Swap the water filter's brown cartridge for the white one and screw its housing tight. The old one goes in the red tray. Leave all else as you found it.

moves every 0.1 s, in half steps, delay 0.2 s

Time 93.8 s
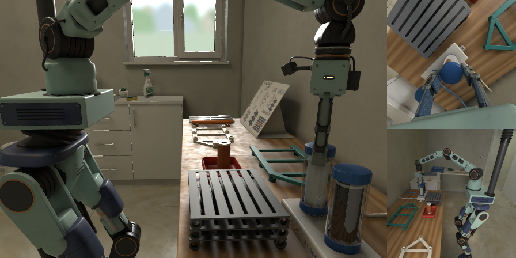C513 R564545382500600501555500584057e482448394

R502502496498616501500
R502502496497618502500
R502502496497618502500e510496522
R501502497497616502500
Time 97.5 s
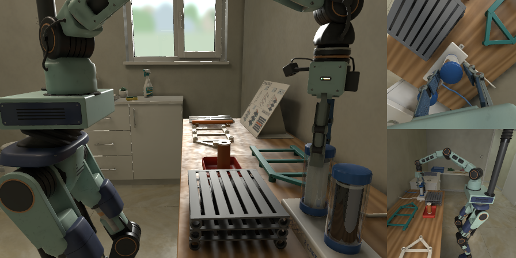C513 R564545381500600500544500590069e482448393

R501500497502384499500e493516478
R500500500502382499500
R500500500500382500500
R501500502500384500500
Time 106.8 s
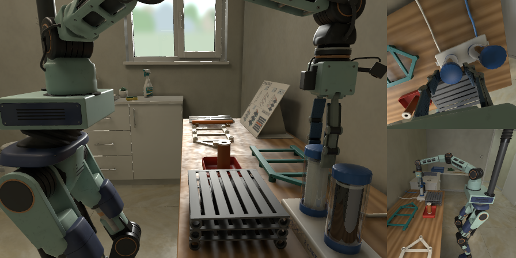C513 R564546381500600500492500400067e478460382

hold
hold
hold
hold
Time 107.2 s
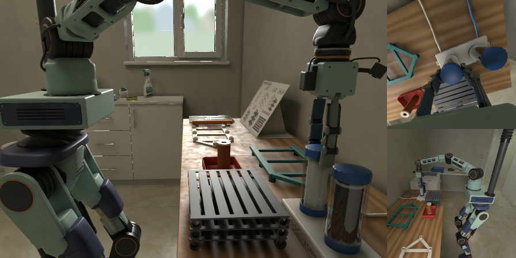C513 R564546382500600500493500400057e478460382

R500500500498546501500e500500500
R500500500498592501500
R500500500498610501500
R500500500498610501500
R500502500498610501500
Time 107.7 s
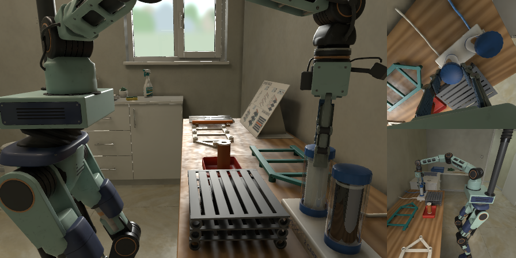C513 R564546381500600500451500413057e478459382

R501502502498610501500e506490513
R501502502499612503500
R501502502499612503500
R501502502499612503500
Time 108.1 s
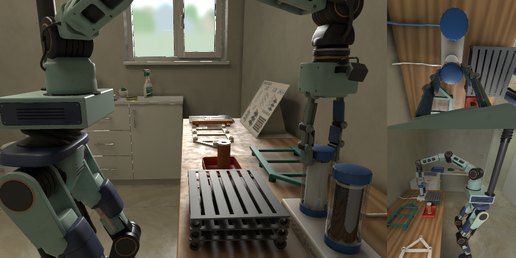C513 R564546381501600500403501477057e478456384

R503502501498612504500e510492519
R504502502499610503500
R504502502501612504500
R504502502502614503500
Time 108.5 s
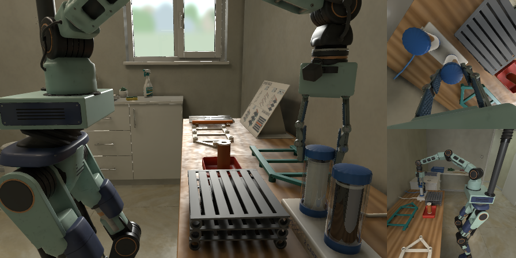C513 R564546381501600499418501557057e479452387

R504502499501612502500e513498516
R504502499501610502500
R504502499501612502500
R504502499500612500500
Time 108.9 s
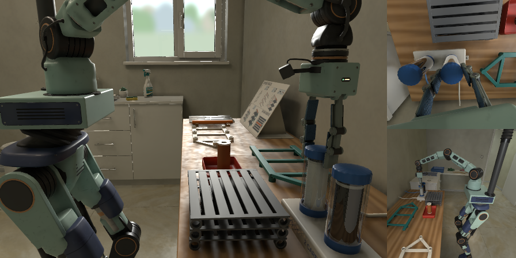C513 R564546382500600499487501599057e480449391

R504502499500612500500
R503502498500612500500e505494516
R503504498499612498500
R503504498497612499500
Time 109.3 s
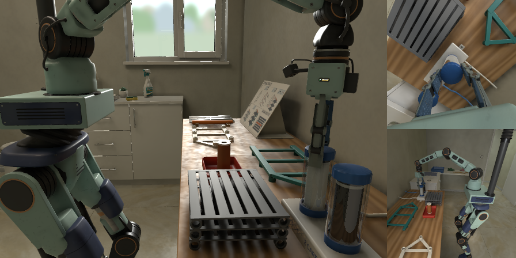C513 R564546382499600500564500577057e483447396

R502504496498610501500
R502504496498612501500e508496519
R502504496498612501500
R501504497497612502500
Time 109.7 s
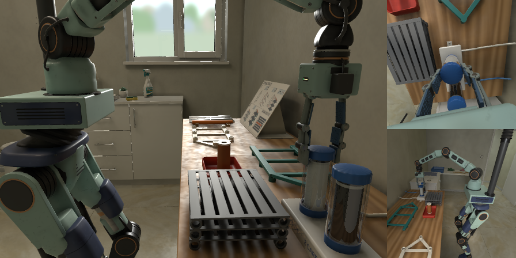C513 R564546382500600501600500504057e484446400

R501504497497612502500
R499504496498612504500
R499504496499606503500e509504518
R498504497499582503500
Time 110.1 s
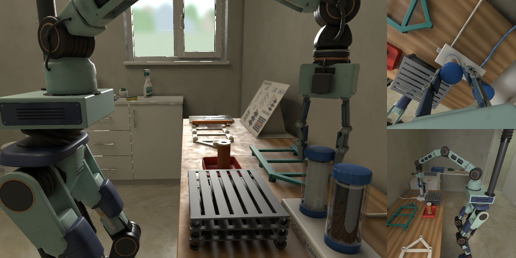C513 R564546382501600500570499429057e485444404

R498504497499554503500
R498504497499542503500
R498504497499540503500
R498504497501542502500
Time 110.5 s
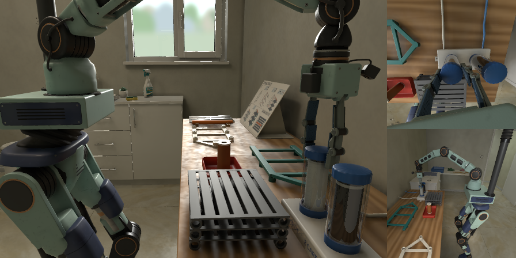C513 R564546382501600500524500403057e487444408

R499504498500542500500
R502504499498544501500
R501502497498540501500
R501502497500526500500
